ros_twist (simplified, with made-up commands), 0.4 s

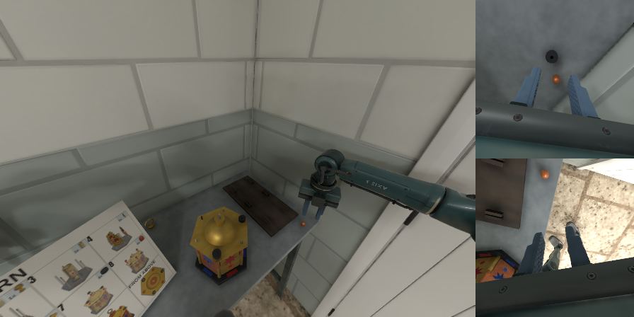R 479 -283 162, 0 0 -100, -48 -88 0, 31. L 350 656 100, -1 1 -100, 56 83 1, 40. Base. Camera 119 -6 618, 85 -6 -53, -7 -100 0

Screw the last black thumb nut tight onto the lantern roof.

right_twist: {linear: {x: 0.000, y: 0.000, z: 0.000}, angular: {x: 0.00, y: 0.00, z: 0.00}}
right_gripper: {position: 0.031}
left_twist: {linear: {x: 0.000, y: 0.001, z: -0.078}, angular: {x: 0.00, y: 0.00, z: 0.00}}
left_gripper: {position: 0.040}
cmd_vel: {linear: {x: 0.000, y: 0.000}, angular: {z: 0.000}}
